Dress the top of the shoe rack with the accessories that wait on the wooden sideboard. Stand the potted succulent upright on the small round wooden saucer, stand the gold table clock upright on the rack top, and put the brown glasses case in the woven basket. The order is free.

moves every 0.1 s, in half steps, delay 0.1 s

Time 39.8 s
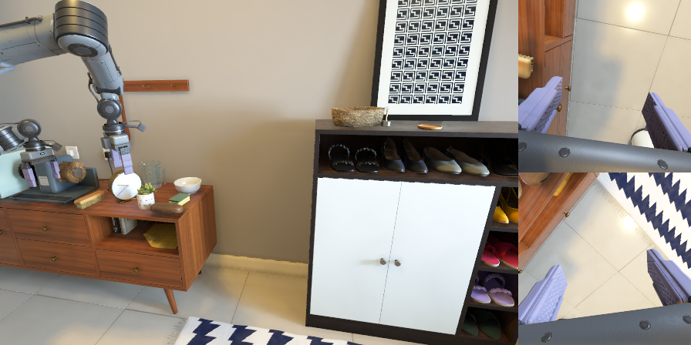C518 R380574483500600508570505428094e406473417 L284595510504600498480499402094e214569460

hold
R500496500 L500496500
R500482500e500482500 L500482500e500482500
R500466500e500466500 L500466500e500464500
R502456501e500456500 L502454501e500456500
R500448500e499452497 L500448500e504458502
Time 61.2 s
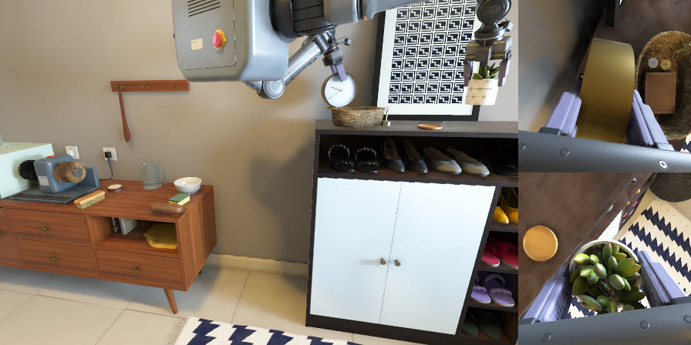C518 R679505475530592524563500422074e617452400 L597501578541591502506500400048e514505539

hold
hold
hold
hold
hold
R495504522 L504512493
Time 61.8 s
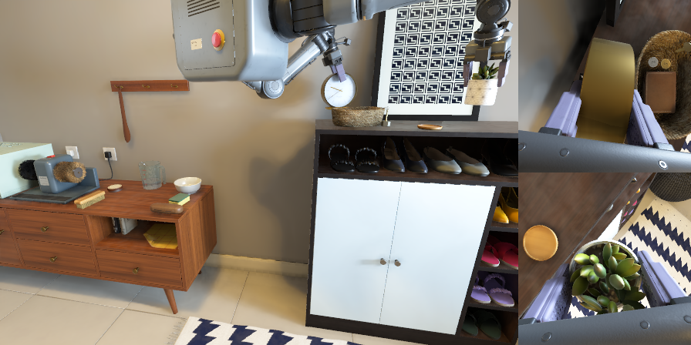C518 R678506475530592524563500422074e616452400 L596501578541591502506500400048e513505539

R490510545e507488529 L507530488500502500500
R483514561e510486541 L506542489
R482516572500502500500e511494551 L504542497
R480520577e512500558 L501534498
R480520580e509500559 L500522500
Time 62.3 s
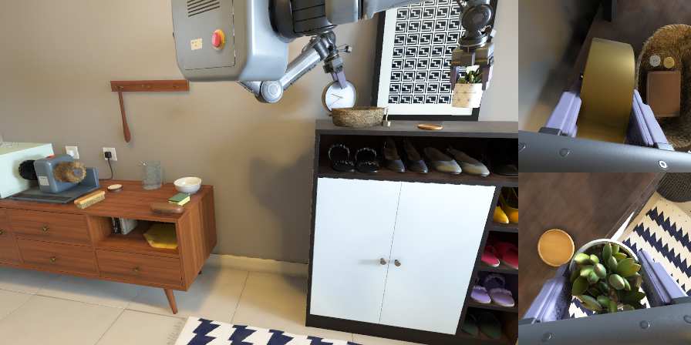C518 R676508485530592524563500422074e618451408 L598508576541591502505500400048e512509536

R481520578e508500563 L500518500
R480520576e505500564 L501516503
R481518569500500500500 L501508503
R484518560
R489522542 L500502500
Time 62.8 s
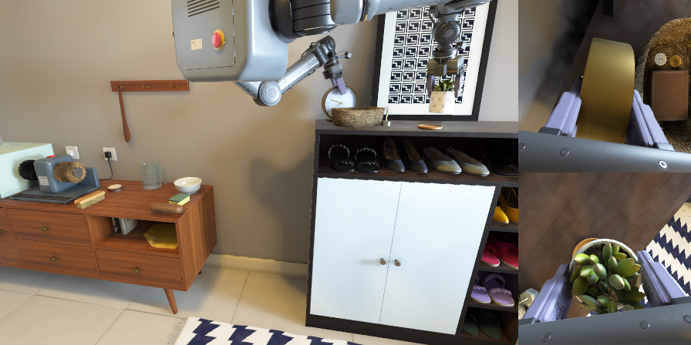C518 R670515508530592524562500422074e620451425 L598515576541591502505500400048e510512534

R493526526
R498530512
R500534504
R500528500
R498520499
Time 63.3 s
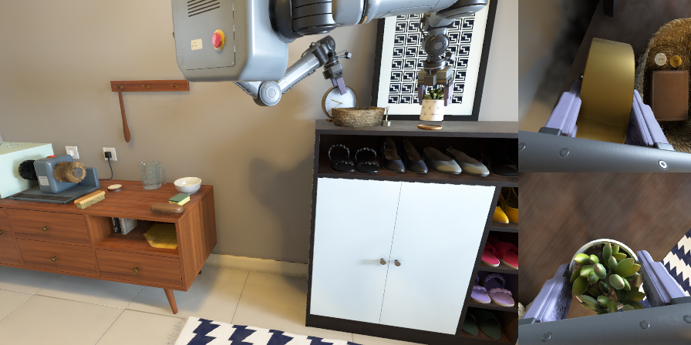C518 R668523515530592524562500422074e620455431 L598515576541591502505500400048e510512535

R500514500
R500512500
R501514498
R501514498
R500508500
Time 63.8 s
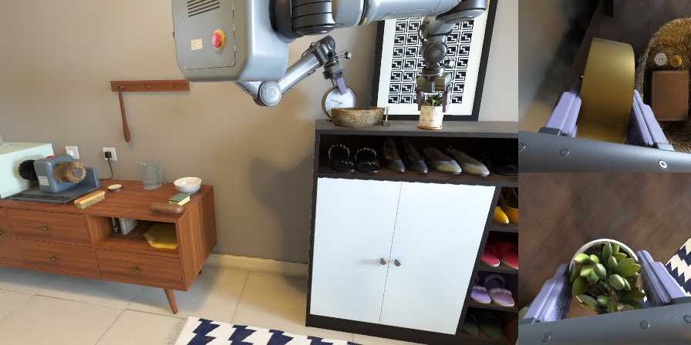C518 R668529515530592524562500422074e620457431 L598515576541591502505500400048e510512535

hold
hold
R500506500500500500520 L500504500500500500524
hold
hold
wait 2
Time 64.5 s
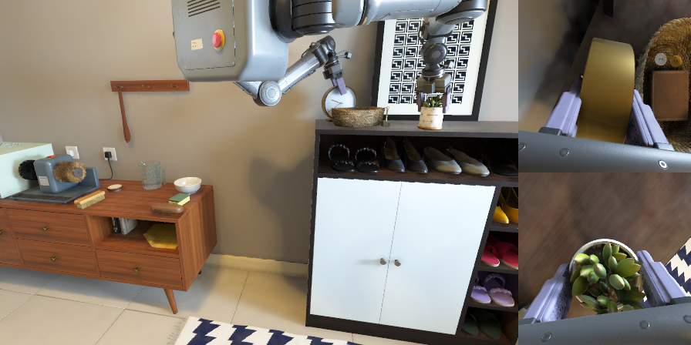C518 R668529515530592524562500422081e620457431 L598515576541591502505500400049e510512535

hold
hold
hold
R500486500 L500492500
R500464500 L500482500
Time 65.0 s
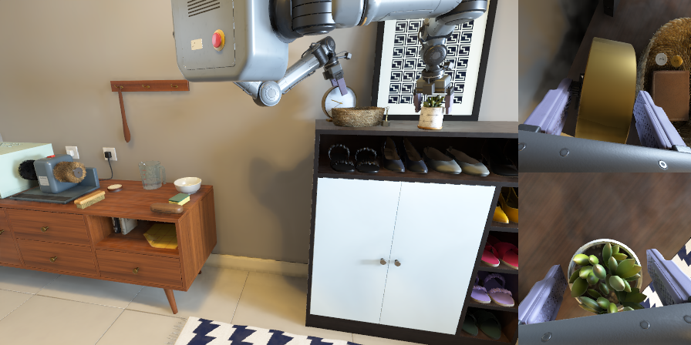C518 R668530515530592524562500422094e620457431 L598515576541591502505500400072e510512534

R500438500 L502470501
R500420500 L502460501
R490416502500496500500e495454504 L500452500
R472430506499488502500e492446494 L498448499
R449452507499480502500e491448482 L492454494500498496500
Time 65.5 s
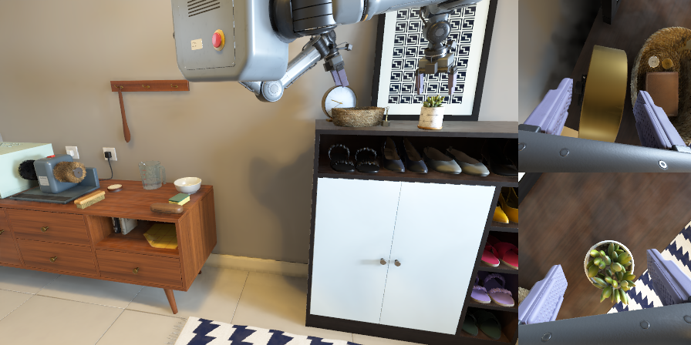C518 R666511515530592525564500423094e620449431 L598505576541591502505500400072e512508537

R426474508500472500500e492456473 L484468487501496489500
R415490507500466500500e494474468 L477484483500496487500
R417494508499466502500 L477492483500496487500
R430494508499472502500 L482494486501496489500e481526497
R449494507500478500500 L488496489502496492500
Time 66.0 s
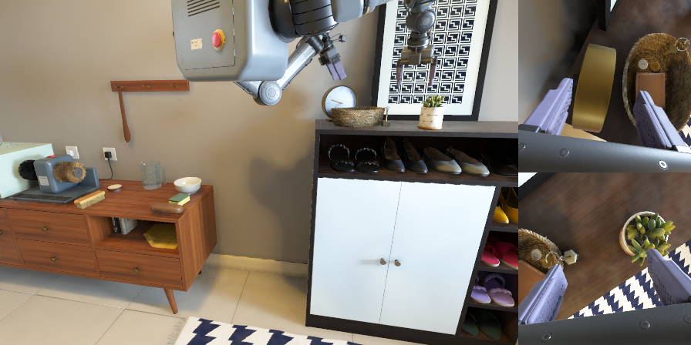C518 R646505518521592531583500444094e618440425 L593498572550586504508500400072e510511535

R469496504500486500500 L490498493500498496500
hold
R499500502
hold
hold
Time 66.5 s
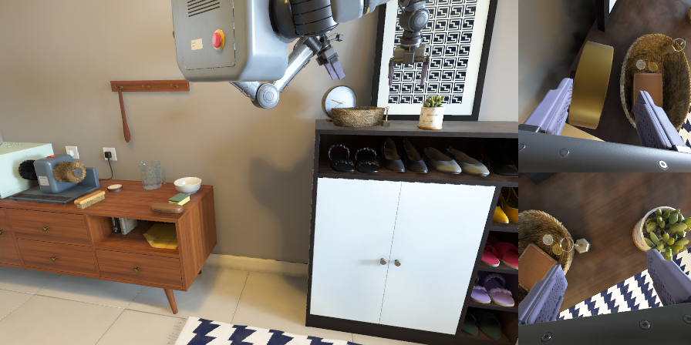C518 R640504518519592533587499451094e618440423 L591498571553585505510500400072e508514535

hold
hold
L499500497
hold
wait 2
B499502501
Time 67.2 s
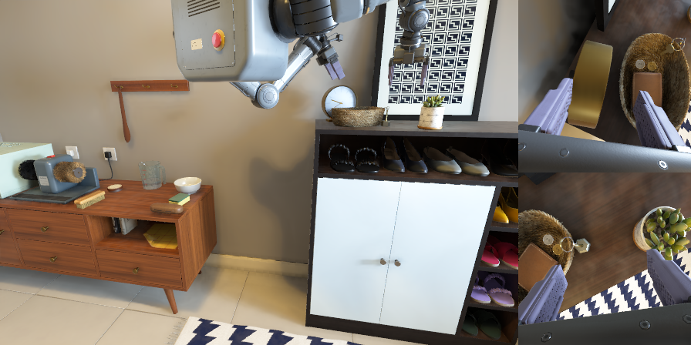C518 R640504518519593533587500451094e618440423 L591498570553585505510500400072e508514535

B496508505
B491517511
R495502502 B486527517
B481535521
B477541526
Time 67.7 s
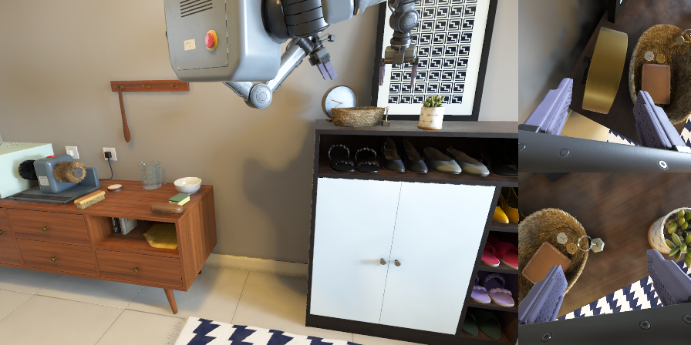C518 R631504525518593534589499454094e612440429 L581498576552585507513500401072e498514538

B474547530
B472551532
B470555534
B468557536
B467558537
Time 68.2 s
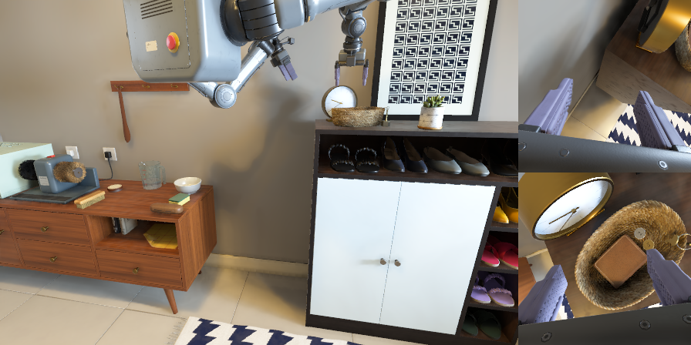C518 R592504549514593535594500465094e585440451 L537498593551585513524500403072e460514546

B468557536
B469555535
B471551533
B474546530
B478541526
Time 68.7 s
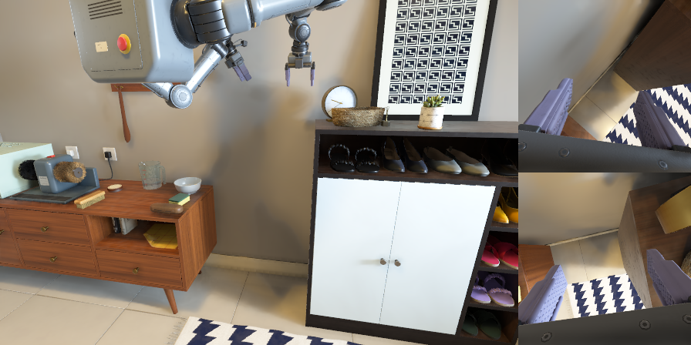C518 R544504570509593537598500478094e550440473 L483498606549585520537500407072e413514549

B482534521
B486526516
B491518511
B496509506
hold
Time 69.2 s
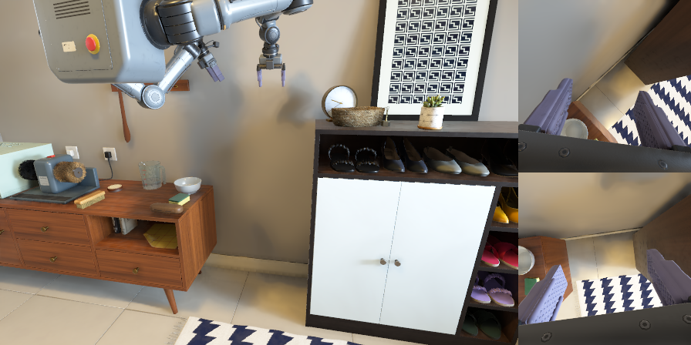C518 R517504579506593537599500485094e530440482 L454498610548585523544500410072e388514548

hold
hold
hold
R496502500500498500492
R480514494500492500500
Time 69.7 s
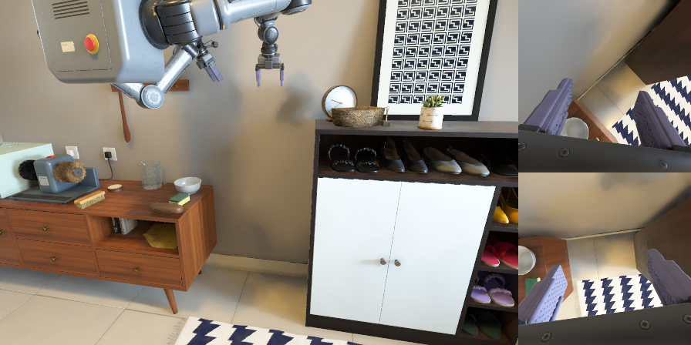C518 R516504579506593538599500486094e529440483 L452498611547585523544500410072e387514548

R461528488500486500500
R439544483500480500500
R424552480500474500500
R416558478499470502500
R415560478501468503500
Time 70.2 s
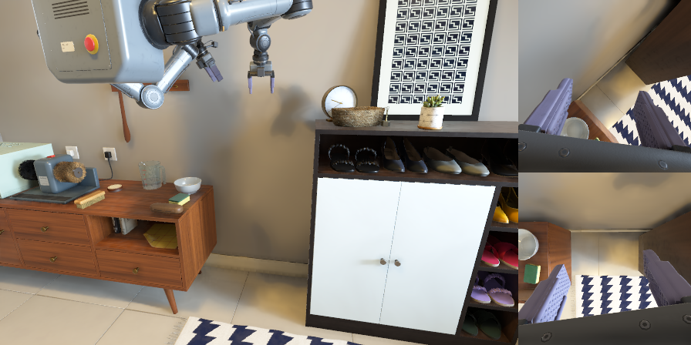C518 R503513576500593538600499501086e530444482 L452498611547585523545500410072e387514548

R413562477502468501500
R414560475500468500500e498520517
R414560475499468502500e495518522
R414560475499470502500e492522528
R414560475500470500500e489526533
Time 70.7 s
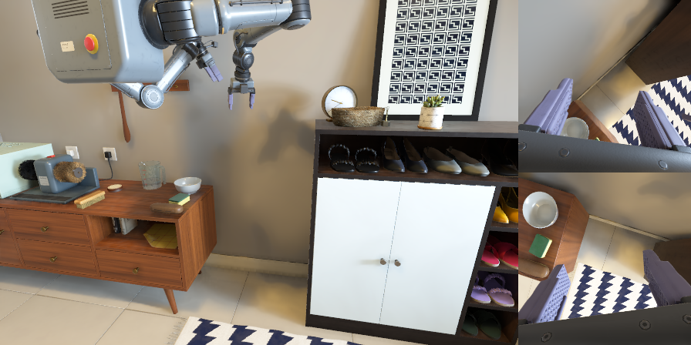C518 R481528570490592537596500528086e530450486 L452498611547585523545500410072e387514548

R413560477502468501500e485526537
R413560477502468501500e484532539
R414560475499470502500e478532545
R414560475499470502500e475534548
R416562474500468500500e469540547
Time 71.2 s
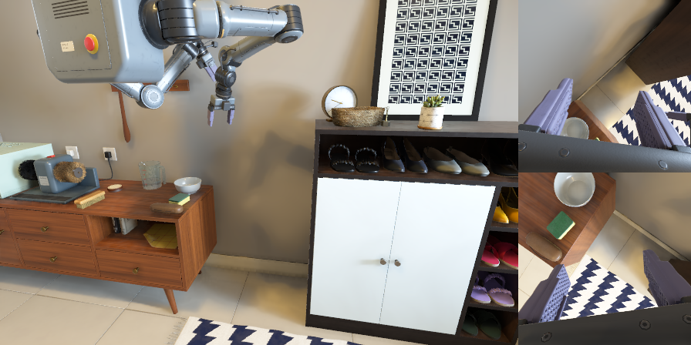C518 R457545563479592532583500556086e525458498 L452497611547585523545500410072e387514548

R415560473502468501500e466538548
R414560475502470501500e460542549
R416558476500470500500
R415560473499470502500
R415560473499470502500
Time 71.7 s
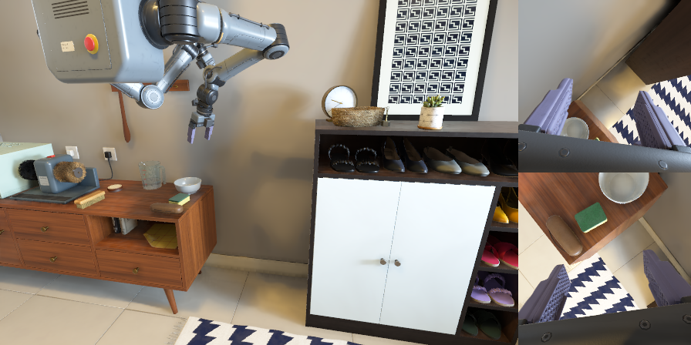C518 R431564555470592523561500580086e515469512 L452498611547585523545500410072e387514548

R415560473500468500500
R416558476502468501500
R416560474502470501500
R425558474500468500500
R432556478499468502500
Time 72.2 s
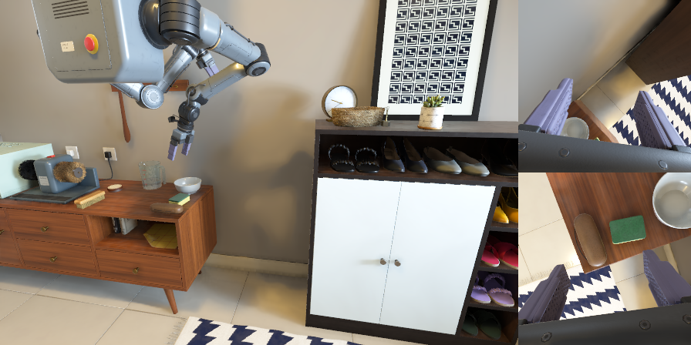C518 R407581548464592513534500594086e498483523 L452498611547585523545500410072e387514548

R444566482499478502500
R456580486500490500500
R469592490
R480598494
R489598494502500501500
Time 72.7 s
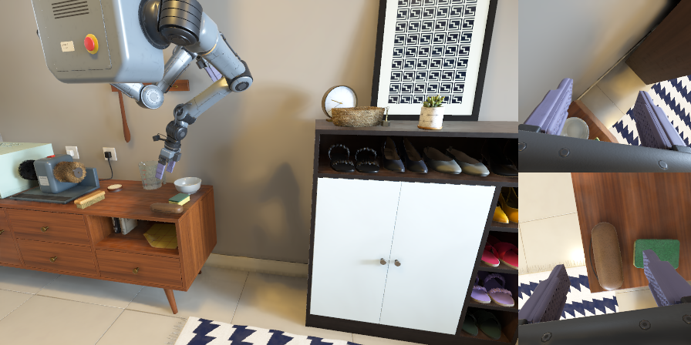C518 R393602544462592506518501598086e482497526 L452498611547585523545500410072e387514548

R493590496
R496570498
R496548500
R500526500
hold
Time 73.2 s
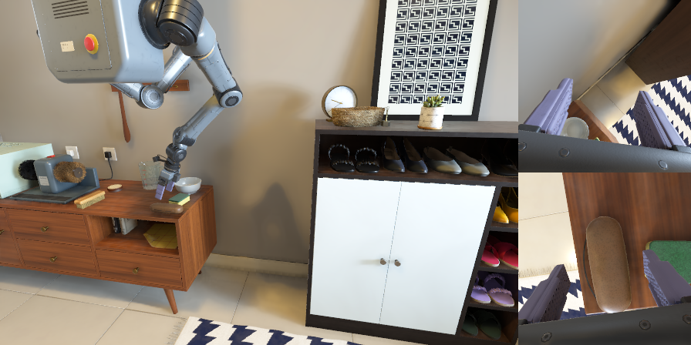C518 R391623543461592507517500598086e472510522 L452498611547585523545500410072e387514548

hold
hold
hold
hold
R500518500
R502536501
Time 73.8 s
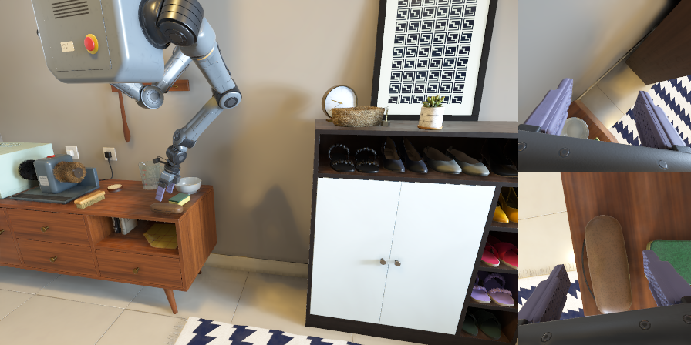C518 R391625543461592507518500598086e472511521 L452498611547585523545500410072e387514548

R500542500500502500500e484534478
R500542500e486540470
R501542498e479534475
R500542500e473526483
R499540502e472522485
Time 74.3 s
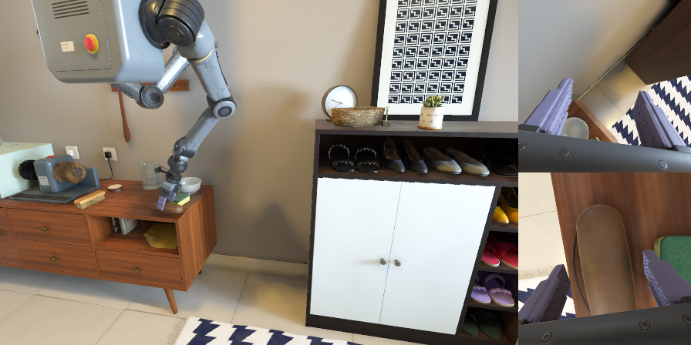C518 R391637543461592507518500598086e467519516 L452498611547585523545500410072e387514548

R500532500e477522483
R500518500e489514487
R500506500e496506495
Re500502500
hold
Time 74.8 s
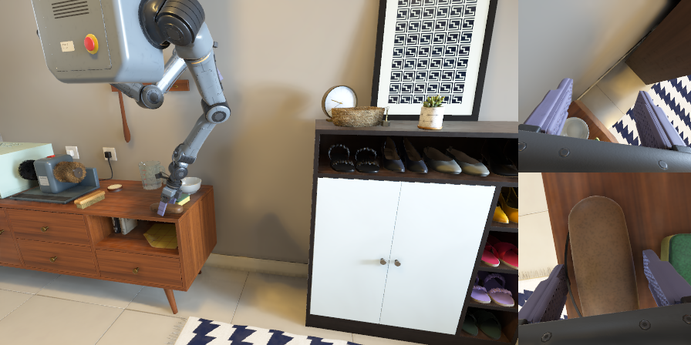C518 R391643543461592507518500598086e462523513 L452498611547585523545500410072e387514548

R501500498498500499460
R500500500498500499460
R499500502500500500460
hold
R501500498
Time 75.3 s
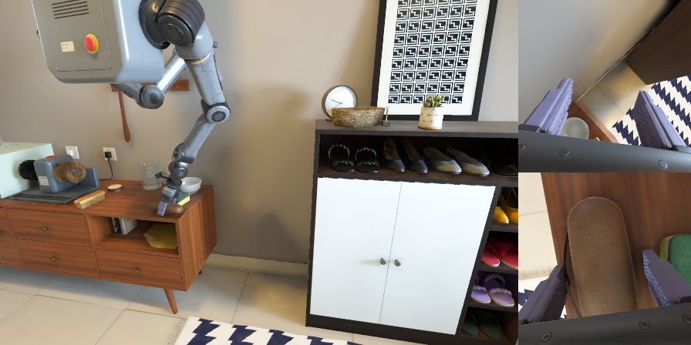C518 R391643543462592507518500598081e462523513 L452498611547585523545500410072e387514548

R501500498500500500460
R500496500500500500490
R500476500500500500490
R500450500500500500490
R501422503
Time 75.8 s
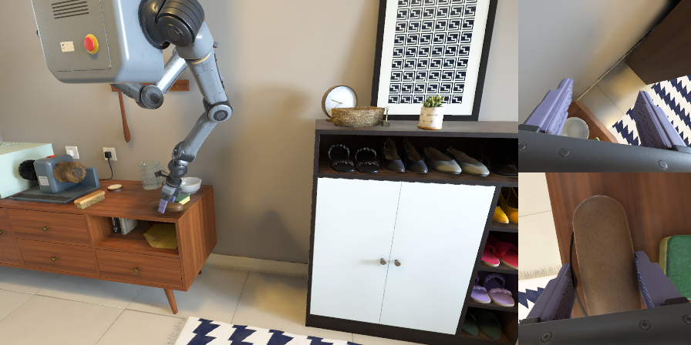C518 R391639543462592507518500598068e464522513 L452498611547585523545500410072e387514548

R501404503
R502396501500500500500
R504394500
R512394502
R522398505500502500500
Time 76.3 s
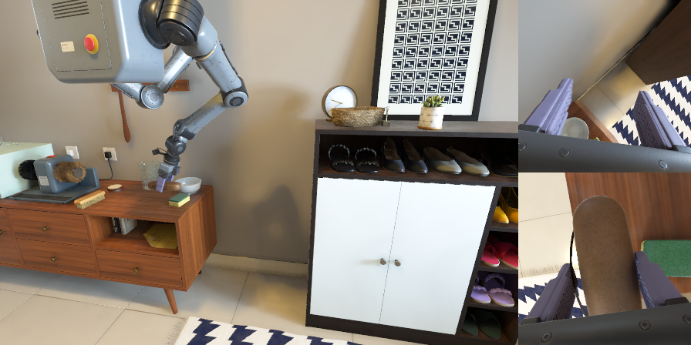C518 R392612543462592507519500598068e479509520 L452498611547585523545500410072e387514548

R532408508500512500500
R540420510497522501500
R551428511497530501500
R561430514500534500500
R569430514500536500500
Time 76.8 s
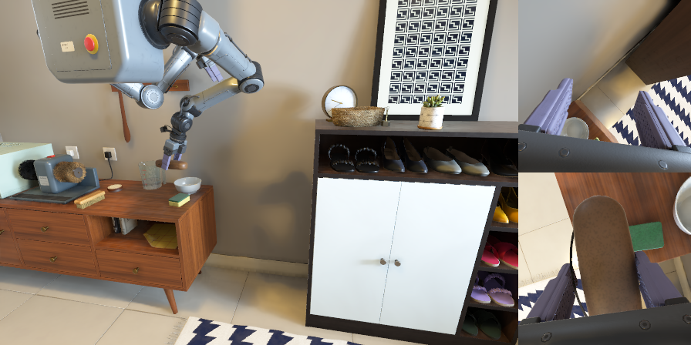C518 R403588545463592514537500593068e494497520 L452498611547585523545500410072e387514548

R576430515500538500500
R577432516500536500500
R579432517498536499500
R580430515498536499500
R584430513500536500500
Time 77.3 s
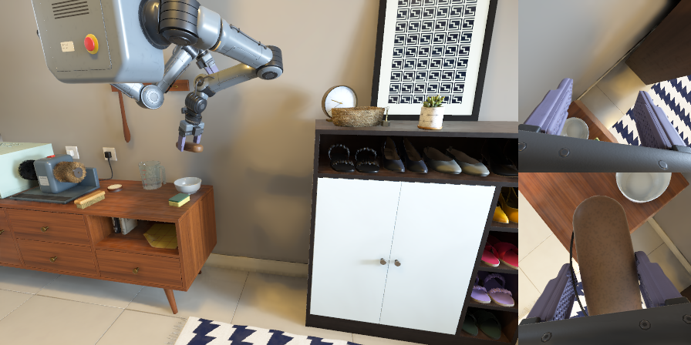C518 R424568550471592526567500574068e512485511 L452498611547585523544500410072e387514548

R586434509500536500500
R588436505500536500500
R589436506501536498500
R593440504499534497500
R592442501498532499500e533450443
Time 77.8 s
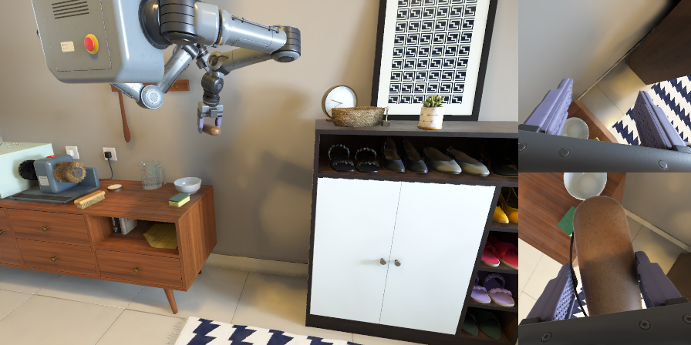C518 R449550551481592535588500547068e525472496 L452498611547585523544500410072e387514548

R593442499500534500500
R597446497500532500500
R596448494500530500500
R597450492498532499500
R599452491498532499500
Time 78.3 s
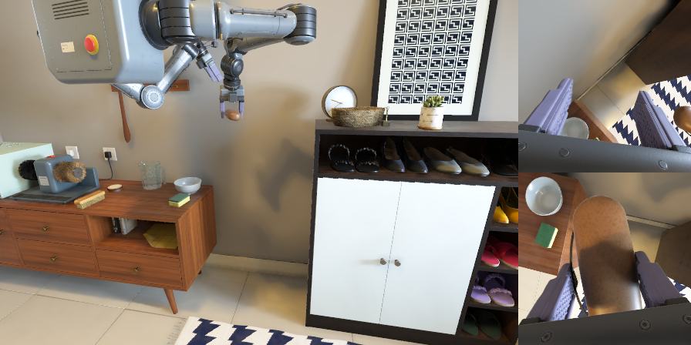C518 R475534550493592539598500518068e534462477 L452498611547585523544500410072e387514548

R599452491500530500500
R599452489501528498500
R600454490501530498500e503484447
R600456490500532500500e500482453
R602458491500532500500
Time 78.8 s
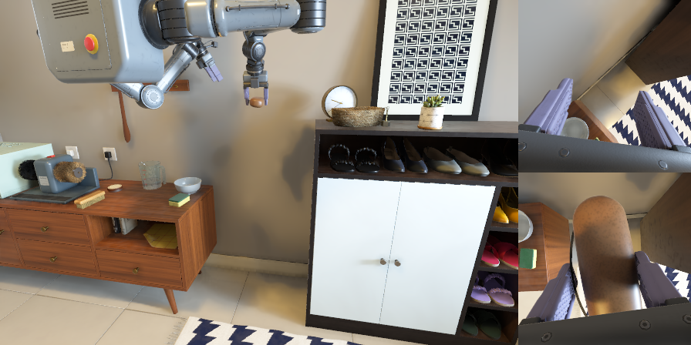C518 R503521548504592539599500488068e537457459 L452497611547585523544500410072e387514548

R603462489498532499500
R605464490498534499500
R606468492501534498500
R608474493501534498500e498488490
R608478492499536497500e498476495
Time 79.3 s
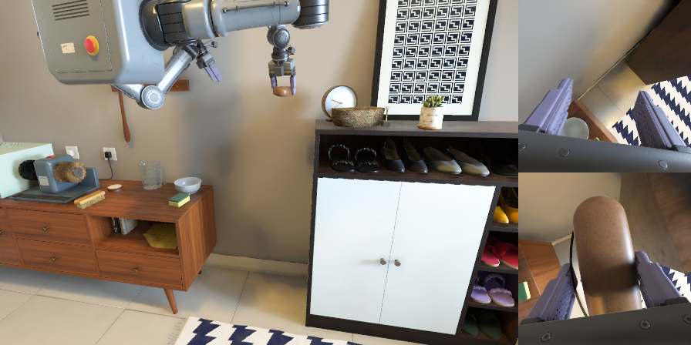C518 R532512545516592536591501458068e536456451 L452498611547585523545500410072e387515549

R608482493499538497500e497470505
R605486494501538498500e497472510
R604488496501536498500e497474514
R604492496500536500500e496472520
R601494497501538498500e497478532
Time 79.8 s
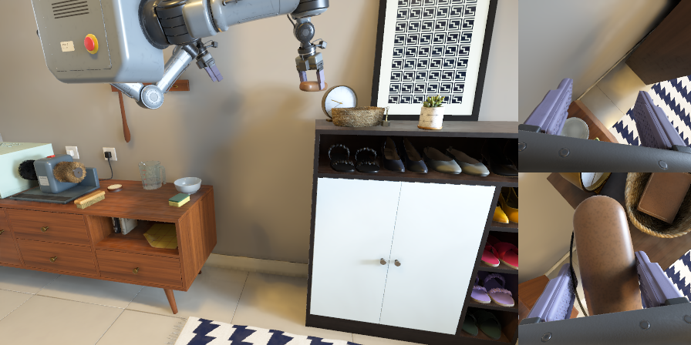C518 R562507543527592528570501429068e536449452 L452498611547585523545500410072e387514548

R601496497499538497500e496484541
R599502496499536497500e497490548
R598500498499536497500e494488558
R593500499499536497500
R586500500501532498500
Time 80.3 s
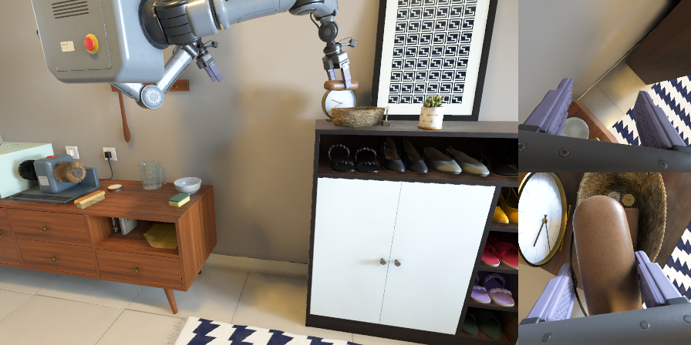C518 R589507542535592516541500409068e535444464 L452498611547585524545500410072e387514548

R569500498501526498500
R547500500499518497500
R524500501
R508500502498502499500
R502500501
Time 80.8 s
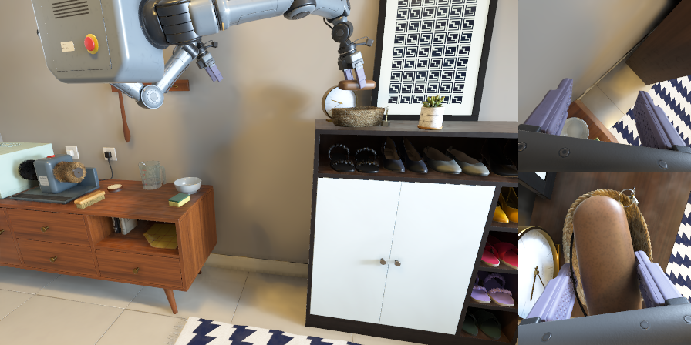C518 R603507542538592510524500403068e532444478 L452498611547585524545500410072e387514548

R499500502500500500500
R499504502
R506522501
R510542503
R509554505501500498500
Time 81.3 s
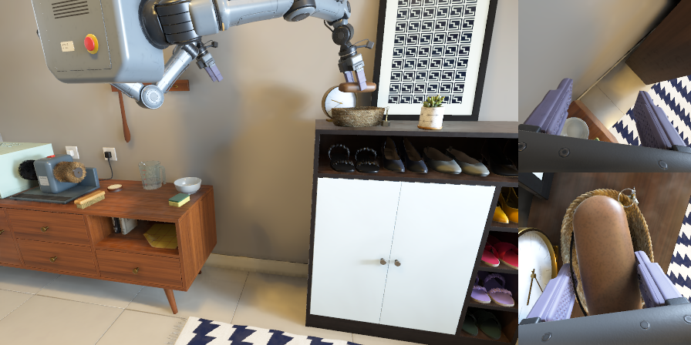C518 R604510542538592509524500403068e532445479 L452498611547585523545500410072e387514548

R507558504
R506558501
R504554500
R500552500
R500552500
